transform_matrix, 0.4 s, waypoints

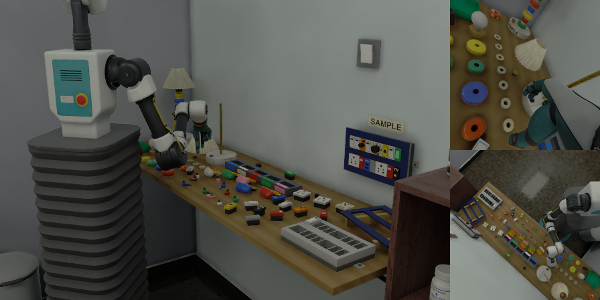R 436 -285 95, 0 0 -100, 98 18 0, 80, tips 15 -1 124, 24 94 125, 6 94 126, -10 40 66, -21 39 60. Base. Camera -1609 -942 682, 93 24 -27, 25 -97 -1
matrix: -0.177 0.984 -0.001 0.436 0.984 0.177 0.000 -0.285 0.000 -0.001 -1.000 0.095; gripper: 0.080; thumb: 0.015 -0.001 0.124; index: 0.024 0.094 0.125; middle: 0.006 0.094 0.126; ring: -0.010 0.040 0.066; little: -0.021 0.039 0.060
base: 0.000 0.000 0.000

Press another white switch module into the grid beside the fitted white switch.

matrix: -0.080 0.997 0.003 0.359 0.997 0.080 0.001 -0.275 0.001 0.003 -1.000 0.078; middle: 0.006 0.094 0.125
